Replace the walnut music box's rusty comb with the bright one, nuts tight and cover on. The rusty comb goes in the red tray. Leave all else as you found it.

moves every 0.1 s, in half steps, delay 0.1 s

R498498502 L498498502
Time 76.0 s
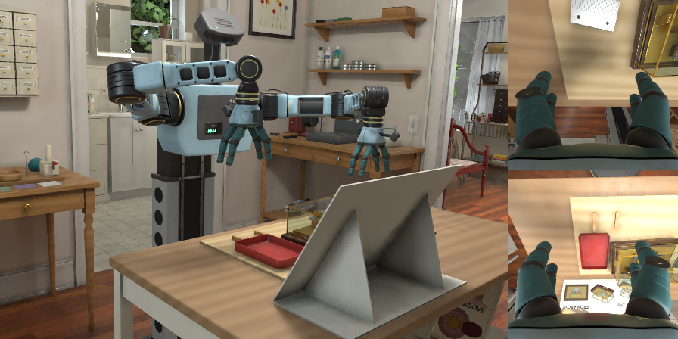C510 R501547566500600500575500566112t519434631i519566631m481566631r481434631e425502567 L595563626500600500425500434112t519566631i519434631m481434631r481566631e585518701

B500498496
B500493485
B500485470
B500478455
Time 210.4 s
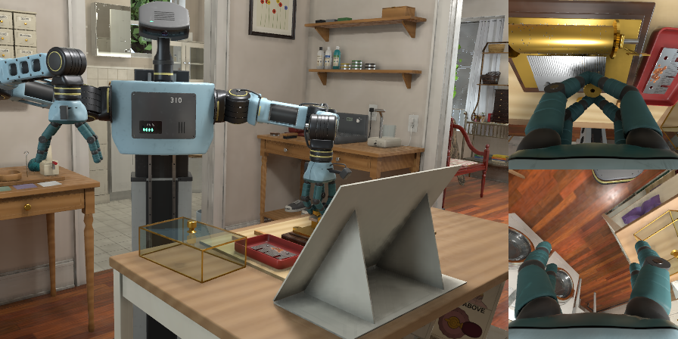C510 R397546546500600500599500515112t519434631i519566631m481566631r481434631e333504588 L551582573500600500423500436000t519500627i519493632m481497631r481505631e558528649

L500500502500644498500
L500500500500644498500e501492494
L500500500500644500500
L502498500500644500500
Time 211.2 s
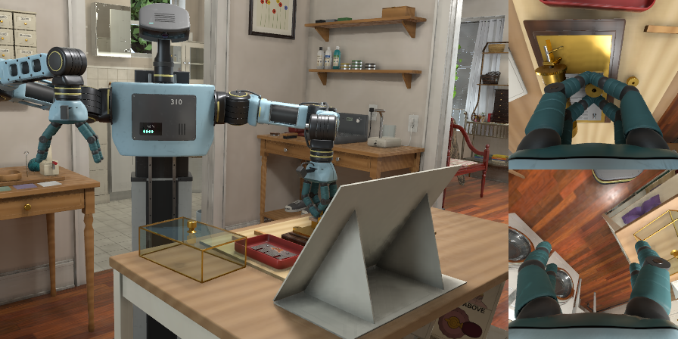C510 R397546546500600500599500515112t519434631i519566631m481566631r481434631e333504587 L551582573500600500438500579000t519500627i519493632m481497631r481505631e559527649

L498500502500598500500
L498500502500556500500
hold
hold
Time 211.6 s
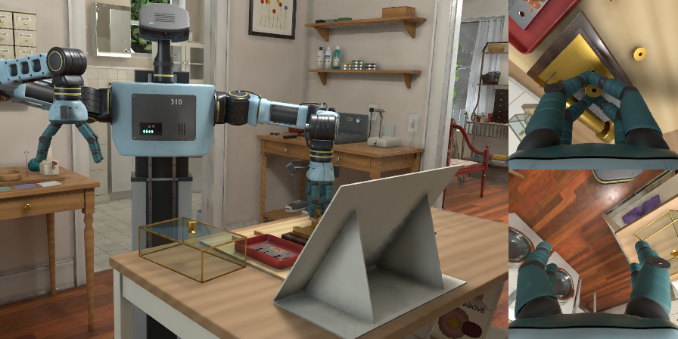C510 R397546546500600500599500515112t519434631i519566631m481566631r481434631e333504588 L551582573500600500495500600000t519500627i519493632m481497631r481505631e559527649

hold
hold
L498498502500496500500t499476482i500544457m500541459r500457458
L498496502500492500500t499490494i500528479m500525481r500473480
L500496502500480500500t499509502i500503496m500499497r500500497
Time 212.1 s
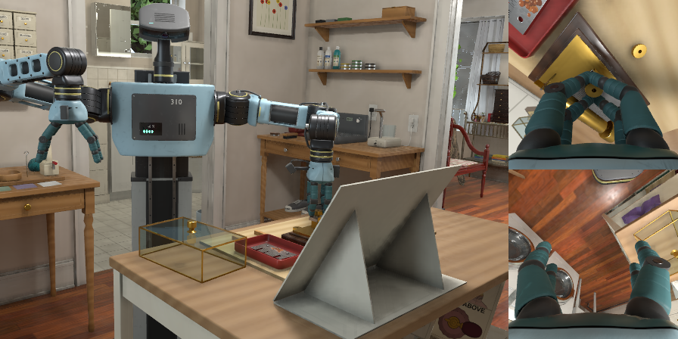C510 R397546546500600500599500515112t519434631i519566631m481566631r481434631e333504588 L551582573500600500496500600000t519500627i519493632m481496631r481505631e559527649

L500496502500466500500t499516504i500492499m500489500r500511500
L498498502500430500500m500490501
L499498504500396500500
L498498502500370500500
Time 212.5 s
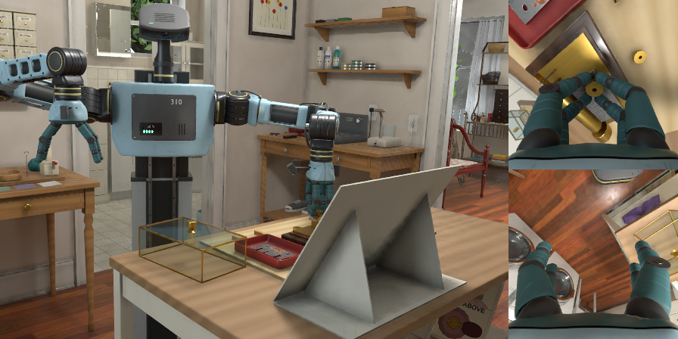C510 R397546546500600500599500515112t519434631i519566631m481566631r481434631e333504588 L551581573500600500479500598009t518513630i519488631m481489630r481512631e559527649

L500498502500360500500
L498498500500356500500
L498498502500354500500e500496498
L498500502500352500500
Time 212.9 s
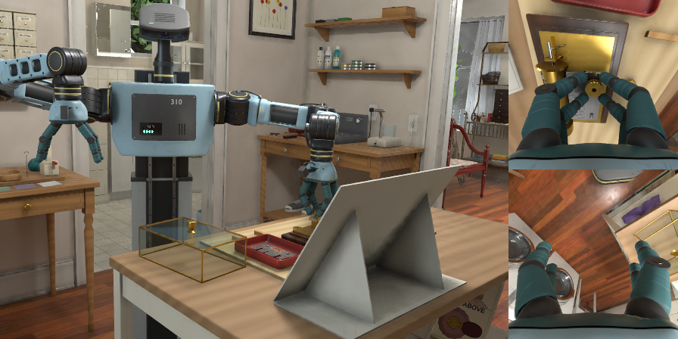C510 R397546546500600500599500515112t519434631i519566631m481566631r481434631e333504588 L551581573500600500419500558015t518516631i519484631m481485631r481516631e559528649

L498498502500352500500
L498498502498354500500
L498498502500354500500
L500500502500354500500
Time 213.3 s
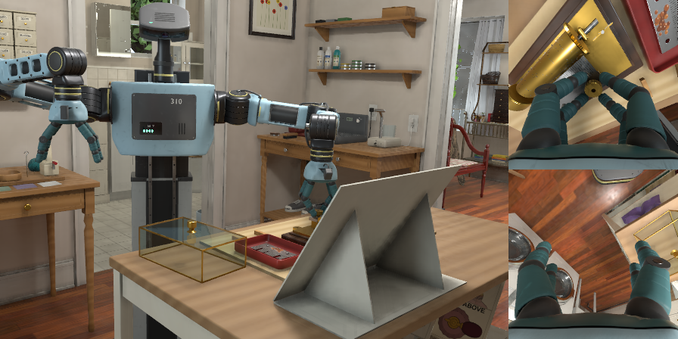C510 R397546546500600500599500515112t519434631i519566631m481566631r481434631e333504588 L551581573500600500402500481015t518516631i519484631m481485631r481516631e559527649

L500500502500354500500
L498498502500354500500
L498498502500354500500
L498498502500352500500
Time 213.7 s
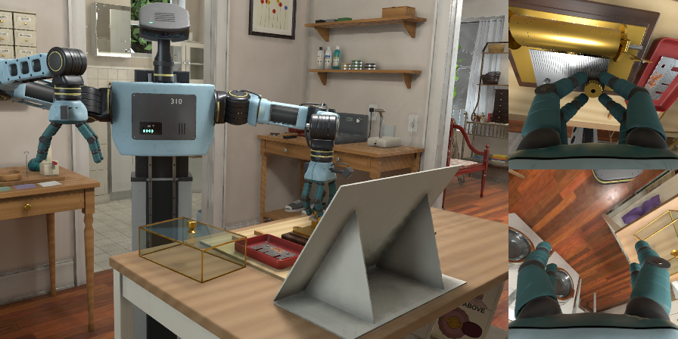C510 R397546546500600500599500515112t519434631i519566631m481566631r481434631e333504588 L551582573500600500446500416015t518516631i519484631m481485631r481516631e559528649

L498500502500352500500e499498496
L498498500500352500500
L498498500500354500500
L498498502500354500500
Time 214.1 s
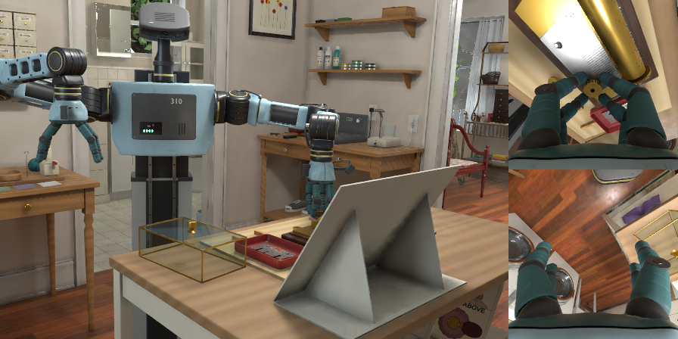C510 R397546546500600500599500515112t519434631i519566631m481566631r481434631e333504588 L551581573500600499534499406015t518516631i519484631m481485631r481516631e559528650

L498500502500354500500
L498500502500354500500
L498498502500354502500
L498498502500354502500
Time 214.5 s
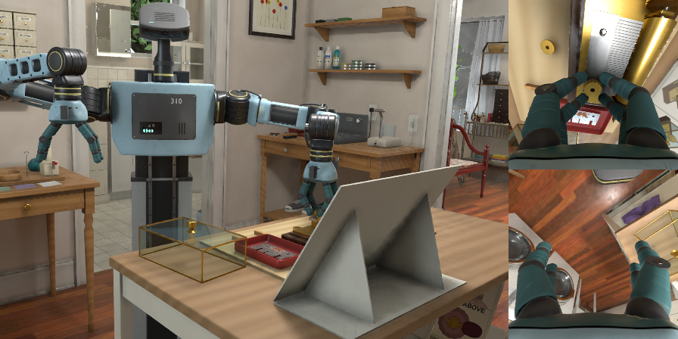C510 R397546546500600500599500515112t519434631i519566631m481566631r481434631e333504588 L551582573500600499592499460015t518516631i519484631m481485631r481516631e558528650

L498498502500354502500
L500500502500354500500e499500496
L500498500500352500500
L500498500500352500500
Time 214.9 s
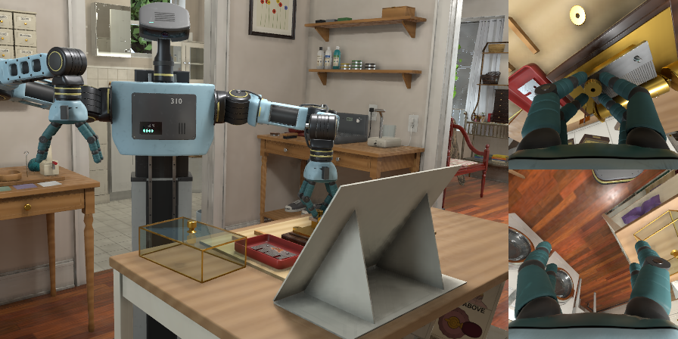C510 R397546546500600500599500515112t519434631i519566631m481566631r481434631e333504588 L551582573500600500592500539015t518516631i519484631m481485631r481516631e558528649

L498498502500360502500
L498498502500398500500
hold
hold
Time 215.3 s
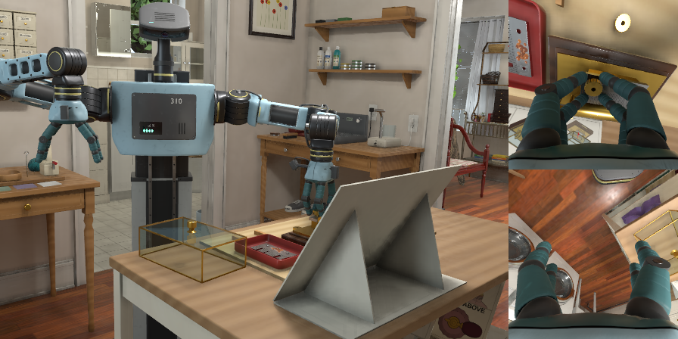C510 R397546546500600500599500515112t519434631i519566631m481566631r481434631e333504588 L551581573500600500545500589015t518516631i519484631m481485631r481516631e558529649

hold
hold
hold
L498500502t500496500i500505500m500505500r500495500
hold
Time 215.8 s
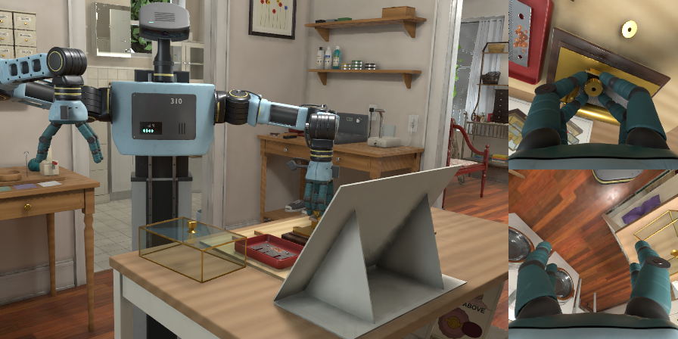C510 R397546546500600500599500515112t519434631i519566631m481566631r481434631e333504588 L551581573500600500541500591015t518516631i519484631m481485631r481516631e558529649

Lt500495500m500505500r500495500
Lt500495500i500505500m500505500r500495500
L498498502t500495500i500505500m500505500r500495500
Lt500495500i500505500m500505500r500495500
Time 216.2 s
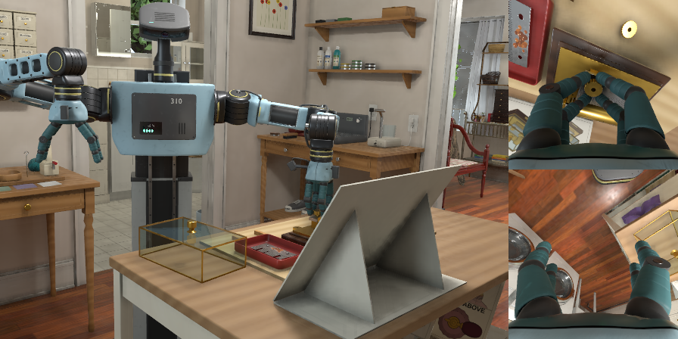C510 R397546546500600500599500515112t519434631i519566631m481566631r481434631e333504588 L551582573500600500541500591005t518510631i519489631m481490631r481510631e558529649

Lt500495500i500505500m500504500r500495500
Lt500489495i500516492m500517492r500483492
Lt500481489i500527483m500528482r500472482
Li500527483m500528482
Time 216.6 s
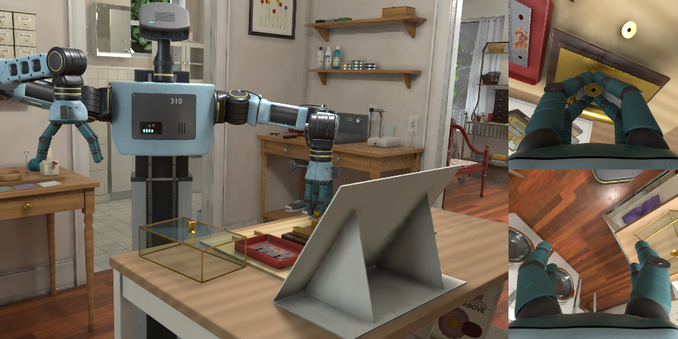C510 R397546546500600500599500515112t519434631i519566631m481566631r481434631e333504588 L551581573500600500541500591000t518506631i519494631m481494632r481506632e558529649

L498498500500508500500t500481489i500529480m500532478r500469478
L498498500500522500500t500478486i500533475m500535473r500465473
L498498502500552500500t500475483i500537469m500539467r500461467
L498498502498590500500t500477484i500535472m500537470r500463470
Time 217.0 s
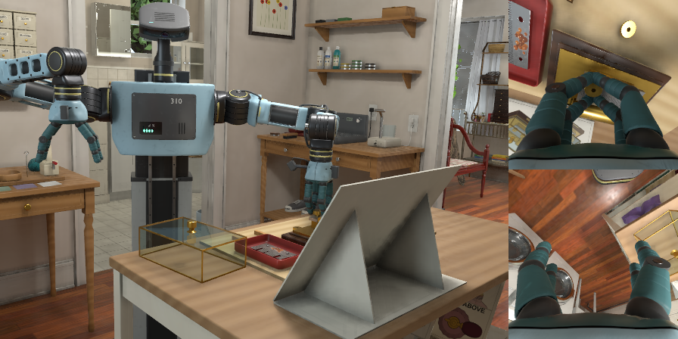C510 R397546546500600500599500515112t519434631i519566631m481566631r481434631e333504588 L551582573500600500547500589000t518503630i519496630m481496631r481505631e558529649

L498498502500620500500
L498498500500638500500t500474481i500539465m500538465r500461465e500496500
L498498500500644500500t500473479i500541460m500541460r500458459
L498498500500646500500t500470476i500544453m500543453r500455453
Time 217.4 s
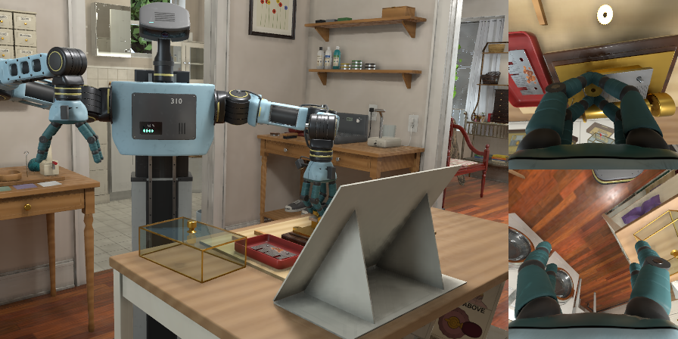C510 R397546546500600500599500515112t519434631i519566631m481566631r481434631e333504588 L551582573500600500585500552000t519502629i519496631m481497630r481505631e558529649

L498498502500648500500
L498498500500648498500
L498498500500648498500
L498498500500648498500
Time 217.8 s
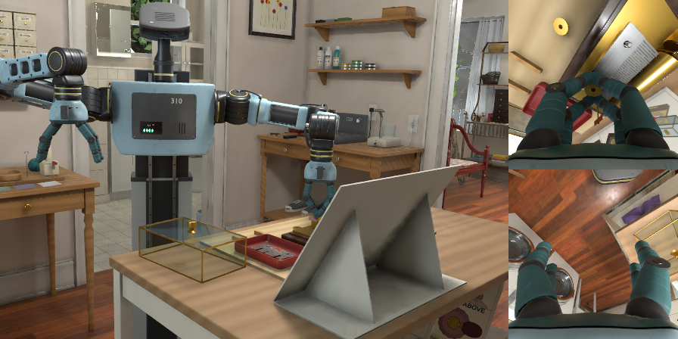C510 R397546546500600500599500515112t519434631i519566631m481566631r481434631e333504587 L551581573500600500597500474000t519501628i519495631m481497630r481505631e558528649

L498500502500648500500t500471477r500454452
L498500502500648500500
L498500502500646500500e500496500
L498498502500646500500
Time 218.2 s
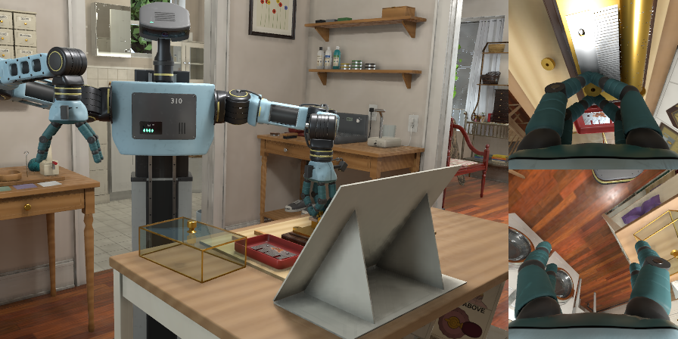C510 R397546546500600500599500515112t519434631i519566631m481566631r481434631e333504588 L551581573500600500547500412000t519501628i519494632m481497630r481506631e558528649

L498498502500646500500i500547451
L498498500500648500500
L498498500498648500500
L498498502498648500500
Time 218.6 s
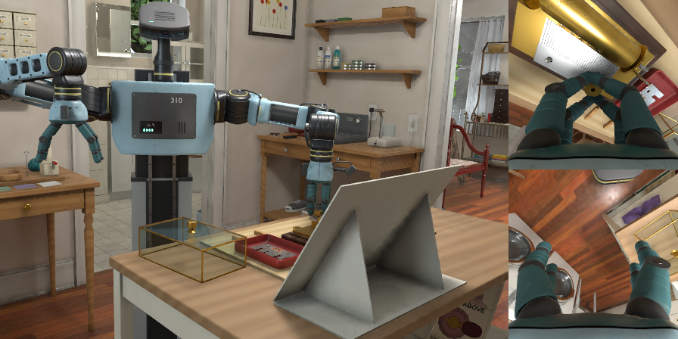C510 R397546546500600500599500515112t519434631i519566631m481566631r481434631e333504588 L551581573500600500468500405000t519501628i519493632m481497630r481506631e558528649

L498498502498648500500
L498498502500646498500
L498500502500646498500
L498500502500646500500e501492496
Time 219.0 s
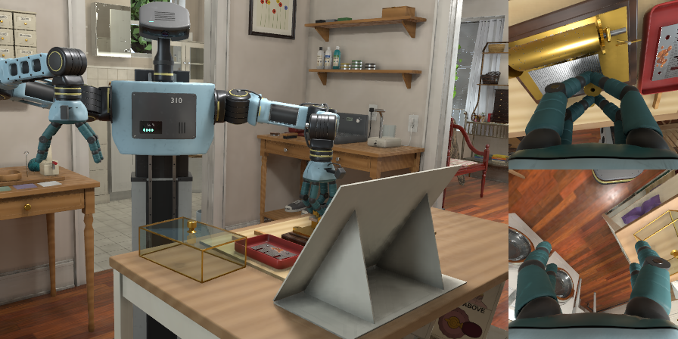C510 R397546546500600500599500515112t519434631i519566631m481566631r481434631e333504588 L551581573500600500409500458000t519501628i519493632m481497630r481506631e558528649

L500498502500648500500
L500498500500648500500
L500498500500648500500
L500498500500648500500
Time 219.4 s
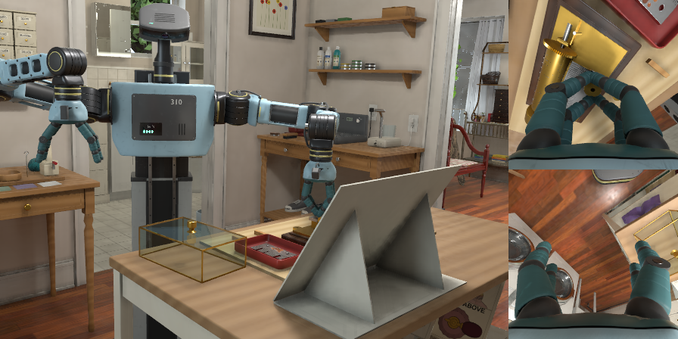C510 R397546546500600500599500515112t519434631i519566631m481566631r481434631e333505588 L551582573500600500411500546000t519501628i519493632m481497630r481506631e559527649

L500498500500646500500
L498498500500646500500
L498498500500622500500
L498498500500580500500
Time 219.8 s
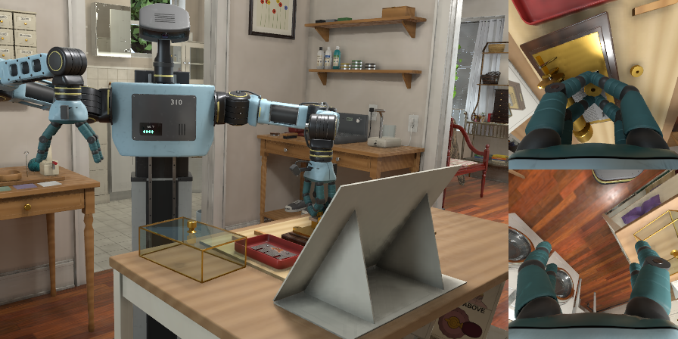C510 R397546546500600500599500515112t519434631i519566631m481566631r481434631e333505587 L551582573500600500463500593000t519501628i519493632m481497630r481506631e559527649

hold
hold
hold
Lt500475482i500543460m500540462r500457460
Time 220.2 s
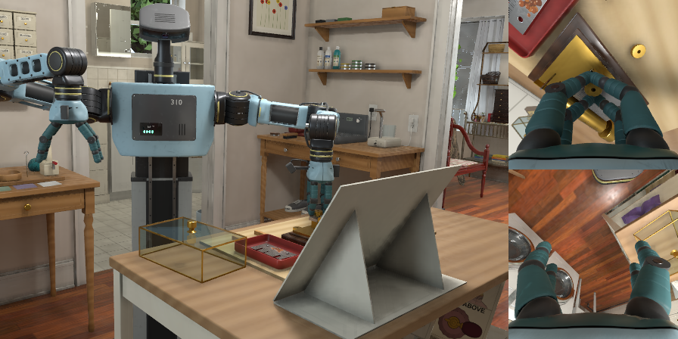C510 R397546546500600500599500515112t519434631i519566631m481566631r481434631e333505587 L551582573500600500497500600000t519501628i519493632m481497630r481506631e559527649

L498498502500498500500t500477484i500541465m500537467r500460465
L498500502500486500500t500485490i500532476m500528478r500469476
L498500502500464500500t500501499i500511492m500507494r500490493
L498500500500428500500t500512502i500493498m500490500r500507499
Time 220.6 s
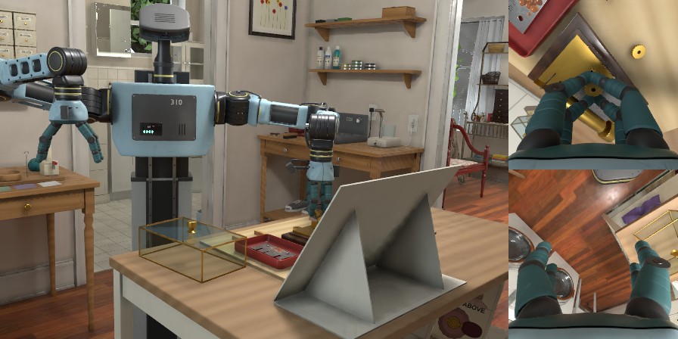C510 R397546546500600500599500515112t519434631i519566631m481566631r481434631e333505588 L551582573500600500491500600000t519503628i519493631m481496630r481506631e559527649

L498500500500394500500t500512503i500491500m500488501r500509500
L498500502500370500500
L498498502500358500500i500495501m500494501
L498498502500354500500e499494496
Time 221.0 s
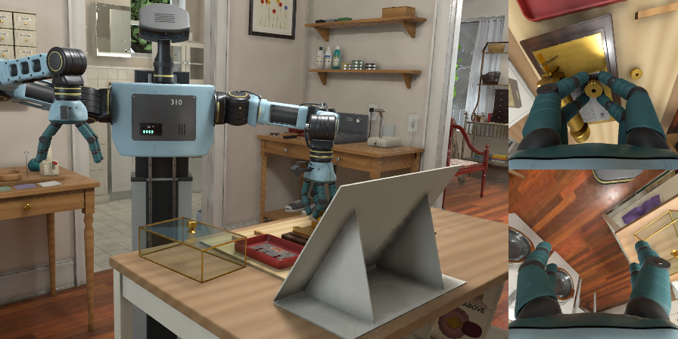C510 R397546546500600500599500515112t519434631i519566631m481566631r481434631e333505588 L551582573500600500433500574013t519515631i519485631m481485631r481514631e559528649

L498498502500354500500
L498498502500354500500
L498500502500354500500
L498498502500352498500
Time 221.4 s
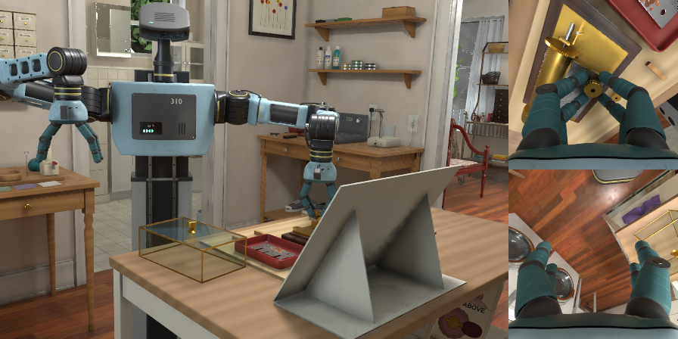C510 R397546546500600500599500515112t519434631i519566631m481566631r481434631e333504588 L550582573500600500401500513014t519515631i519485631m481484631r481515631e559527649

L498498502500352498500
L498498502500352500500
L498498502498354500500
L500500502500354500500
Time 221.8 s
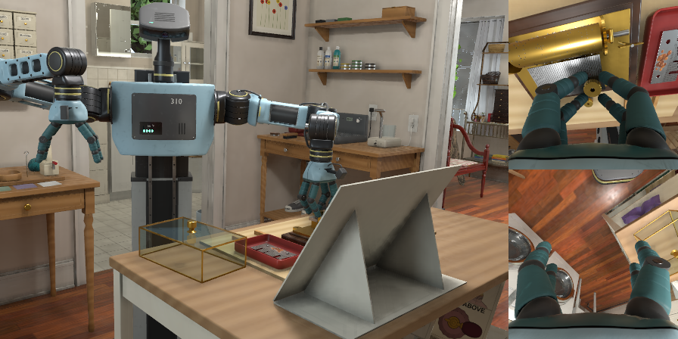C510 R397546546500600500599500515112t519434631i519566631m481566631r481434631e333504588 L550582573500600500423500436014t519515631i519485631m481484631r481515631e559527649

L500498502500354500500
L500498502500354500500
L498498502500352500500
L498500502500352500500
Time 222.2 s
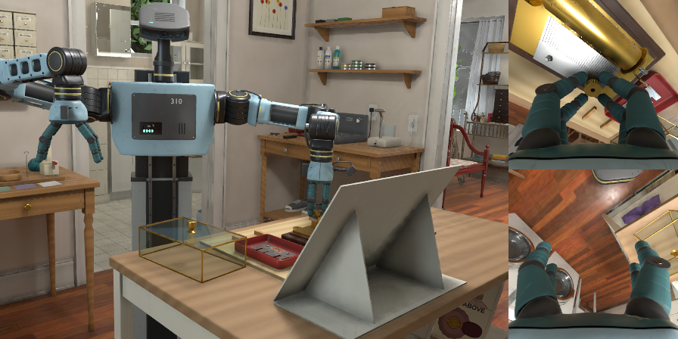C510 R397546546500600500599500515112t519434631i519566631m481566631r481434631e333504588 L551582573500600500493500400014t519515631i519485631m481484631r481515631e559528649

L498500502500352500500e499498496
L498498500500354500500
L498498500500354500500
L498498502500354500500
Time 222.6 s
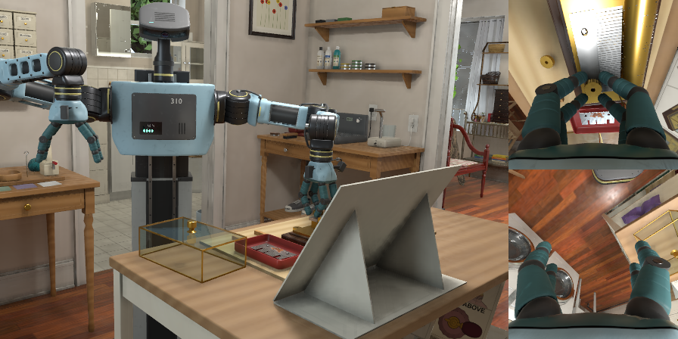C510 R397546546500600500599500515112t519434631i519566631m481566631r481434631e333504588 L551582573500600500568500426014t519515631i519485631m481484631r481515631e559528650

L498500502500354500500
L498498502500354500500
L498498502500352502500
L498498502500352502500
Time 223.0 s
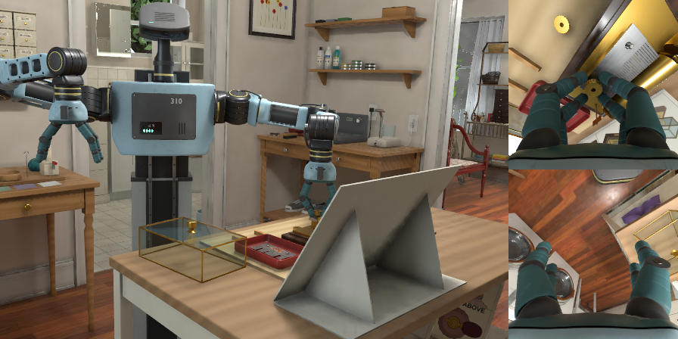C510 R397546546500600500599500515112t519434631i519566631m481566631r481434631e333504588 L551582573501600500600499498014t519515631i519485631m481484631r481515631e558528649

L498500502500352502500
L498500500500354500500e499498496
L500498500500362500500
L500498500500398500500
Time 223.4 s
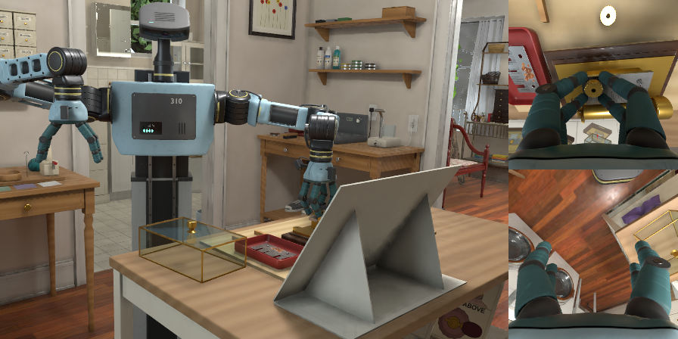C510 R397546546500600500599500515112t519434631i519566631m481566631r481434631e333504588 L550582573500600500570500572014t519515631i519485631m481484631r481515631e558529649

hold
L498498502
hold
hold
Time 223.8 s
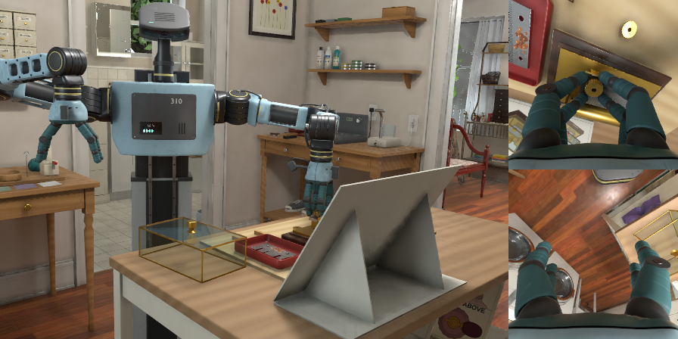C510 R397546546500600500599500515112t519434631i519566631m481566631r481434631e333504588 L551582573500600500541500591014t519515631i519485631m481484631r481515631e558528649

hold
Lt500495500i500505500m500505500r500495500
hold
Lt499494500i500505500m500505500r500495500
Lt499494500i500505500m500505500r500495500
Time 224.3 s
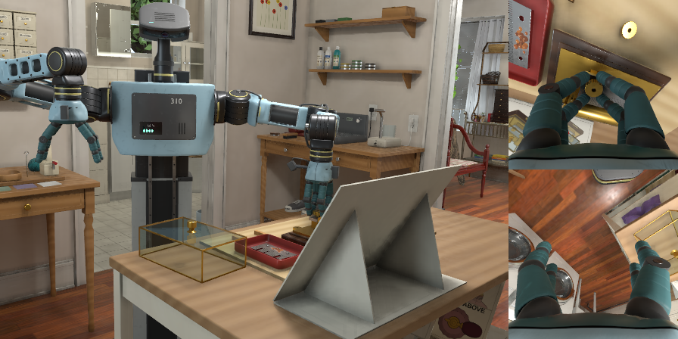C510 R397546546500600500599500515112t519434631i519566631m481566631r481434631e333504588 L551582573500600500541500591006t519511631i519488631m481488631r481511631e558528649

Lt500494500i500505500m500505500r500495500
Li500505500m500505500r500495500
L500498502500508500500t500494497i500509496m500508496r500492496
L500498502500522500500t500484491i500523487m500522487r500478487
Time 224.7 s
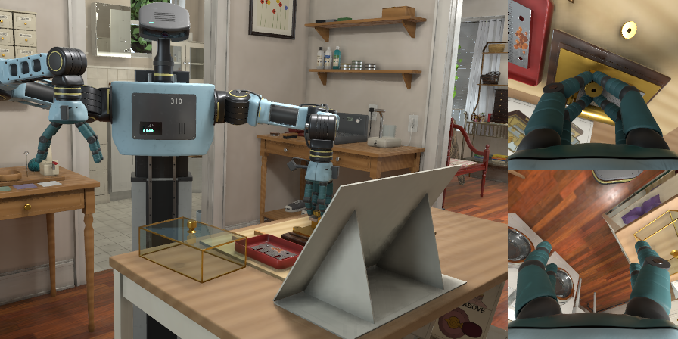C510 R397546546500600500599500515112t519434631i519566631m481566631r481434631e333504588 L551582573500600500542500591000t519506632i519492632m481493631r481507631e558528649

L498500502500552500500t500477486i500532478m500531479r500469479
L498498502498590500500t500480488i500529481m500527482r500472482
L498498502498620500500t500479487i500531478m500531478r500468478
L498498502500638498500t500476484i500535472m500535473r500464472
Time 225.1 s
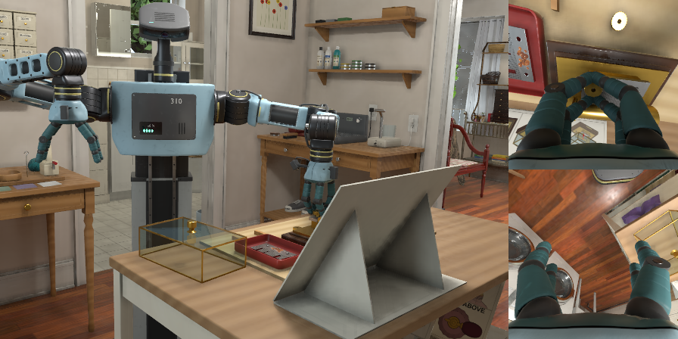C510 R397546546500600500599500515112t519434631i519566631m481566631r481434631e333504588 L551582573500600500568500574000t519502630i519495630m481495630r481505630e558528649

L498500502500644498500t499473480i500539466m500538467r500461466
L498500502500646498500t499470477i500542460m500541462r500458461
L498500502500648500500t499468474i500545454m500543456r500456455
L498498502500648500500
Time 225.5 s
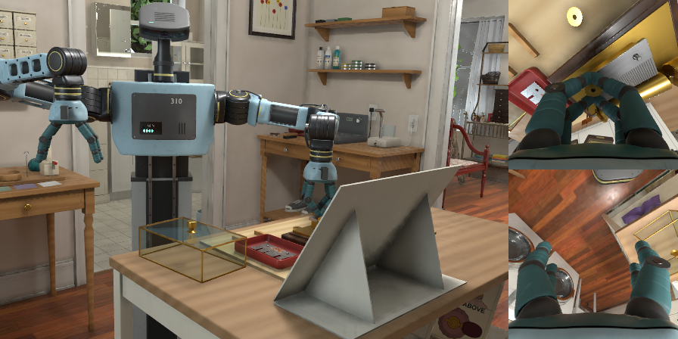C510 R397546546500600500599500515112t519434631i519566631m481566631r481434631e333504588 L551582573500600500600500493000t519500629i519495631m481496630r481505630e558529650

L498498502500648500500
L498498502500648498500t500471476i500545453e499496496
L498498502500646498500
L498498502500646498500
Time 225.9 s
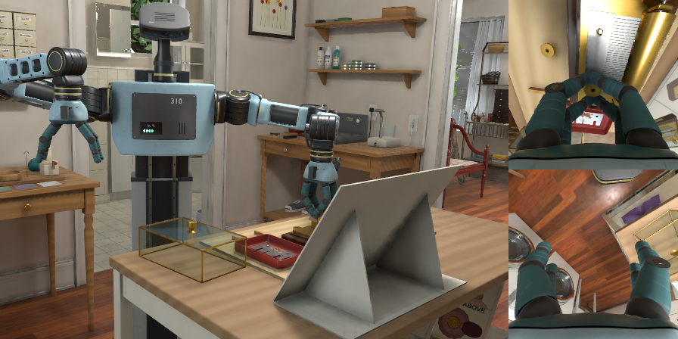C510 R397546546500600500599500515112t519434631i519566631m481566631r481434631e333504588 L551582573500600500571500430000t519500628i519494631m481496630r481505630e558529650

L498498502500646500500i500546452
L498498502500648500500
L498498502500648500500
L498498502500648500500
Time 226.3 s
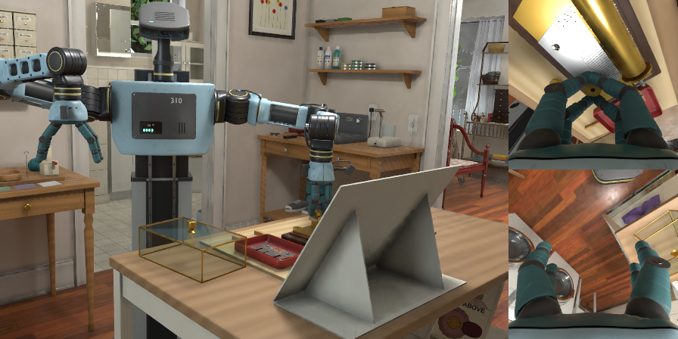C510 R397546546500600500599500515112t519434631i519566631m481566631r481434631e333504588 L551582573500600500498500400000t519500628i519493632m481496630r481505630e558528649

L498498502500648500500t499472477i500547451
L498498502500646500500e500496498
L500500502498646500500
L500498502498646500500
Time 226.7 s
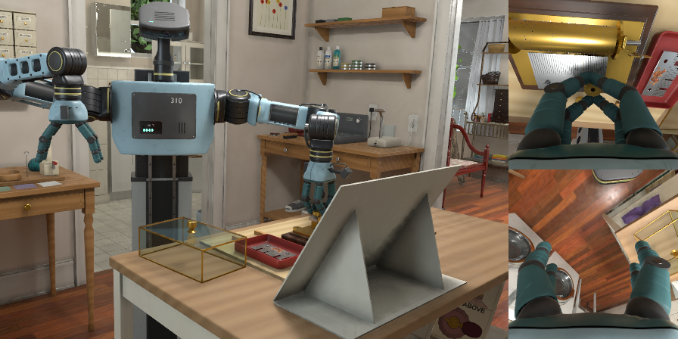C510 R397546546500600500599500515112t519434631i519566631m481566631r481434631e333504588 L551582573500600500426500433000t519499628i519492632m481496630r481505630e558528649

L500498502498648500500
L500498502500648500500
L498498502500648500500
L498498502500648500500
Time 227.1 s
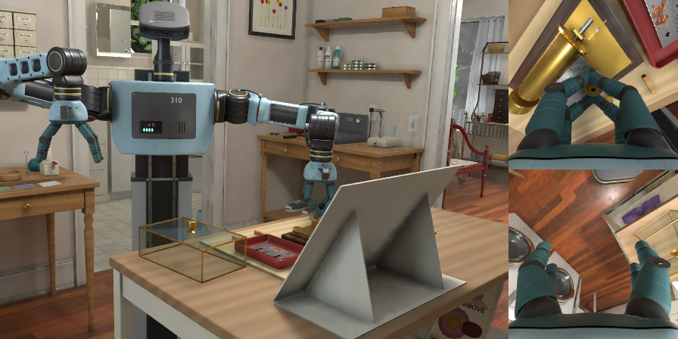C510 R397546546500600500599500515112t519434631i519566631m481566631r481434631e333504588 L551582573500600500400500508000t519499628i519492632m481496630r481505630e558528650

L498498502500648500500
L498498502500646500500
L498498500500646500500e499496496
L498498500500646500500
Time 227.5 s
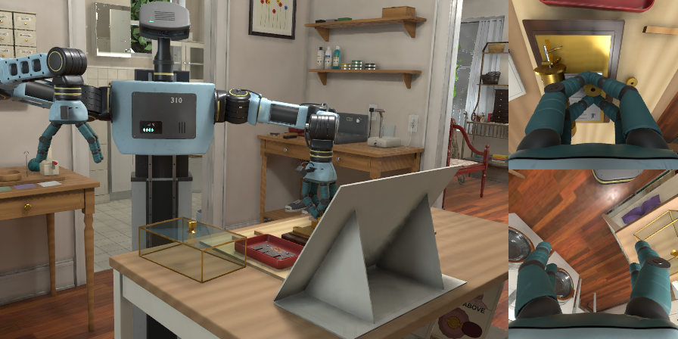C510 R397546546500600500599500515112t519434631i519566631m481566631r481434631e333504588 L551582573500600500445500584000t519499628i519492632m481496630r481505630e558528650

L498498502500624500500
L498498502500580500500
hold
hold
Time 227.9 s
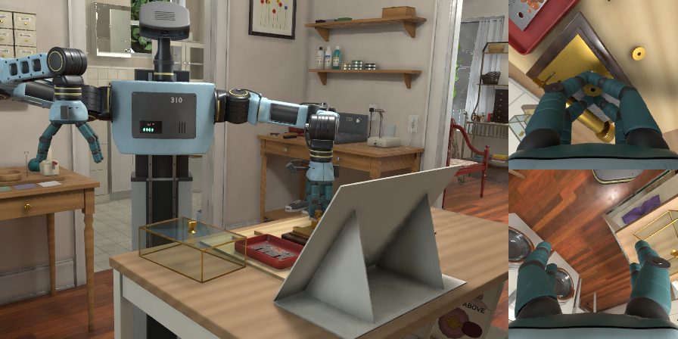C510 R397546546500600500599500515112t519434631i519566631m481566631r481434631e333504588 L551582573500600500495500600000t519499628i519492632m481496630r481505630e559527649

Lt500475482i500544459m500539464r500459463
Lt500480487i500539469m500534473r500465472
Lm500533474r500465473
L498500500498498500500t499488493i500530479m500525483r500473482
L498500500498492500500t499503500i500510493m500506496r500493495
L498500502500482500500t500514503i500495499m500491501r500508501
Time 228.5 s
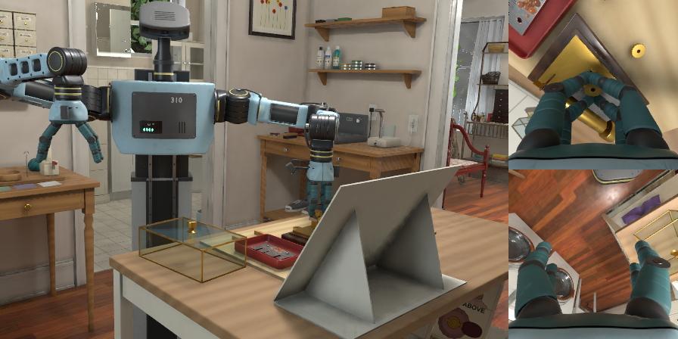C510 R397546546500600500599500515112t519434631i519566631m481566631r481434631e333504588 L551582573500600500497500600000t519501628i519492632m481496630r481505630e559527650

L498500502500464500500t500514503i500493499m500489501r500510501
L498500502500430500500
L498498502500396500500
L498498502500370500500
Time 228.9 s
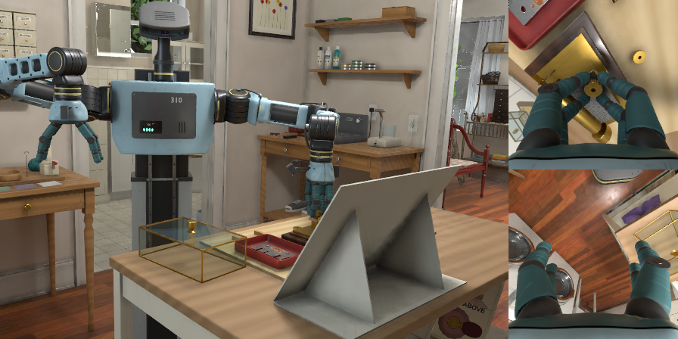C510 R397546546500600500599500515112t519434631i519566631m481566631r481434631e333504588 L551582573500600500480500598011t519514631i519487631m481487631r481514631e559527650

L498498502500358500500
L498500502500354500500
L498498502500354500500e501494496
L498498502500354500500
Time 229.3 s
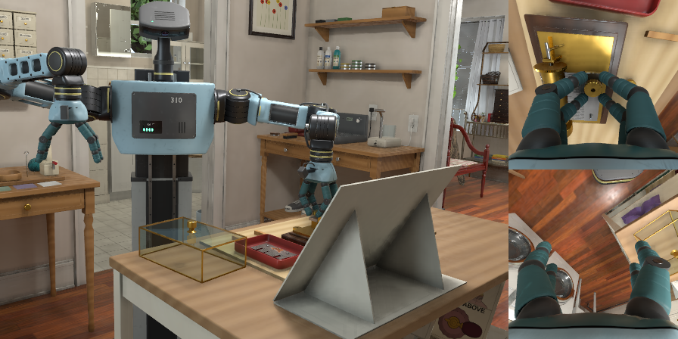C510 R397546546500600500599500515112t519434631i519566631m481566631r481434631e333504588 L551582573500600500419500559014t519515631i519485631m481484631r481516631e558528650

L500498502500354500500
L500498502500354500500
L500498502500354500500
L498498502500354500500
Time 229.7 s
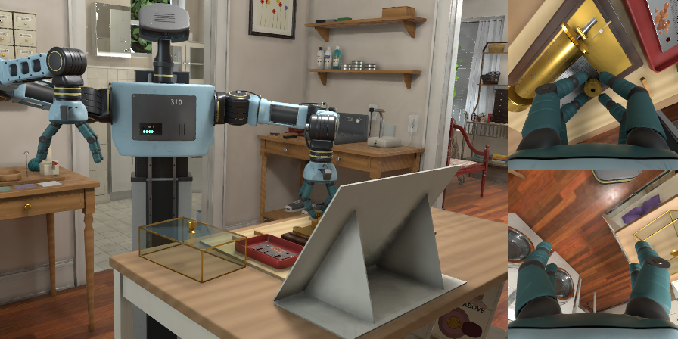C510 R397546546500600500599500515112t519434631i519566631m481566631r481434631e333504588 L551582573500600500404500472014t519515631i519485631m481484631r481516631e559527650

L498500502500352500500
L498500502500352500500
L498498500500352500500
L498498500500354500500
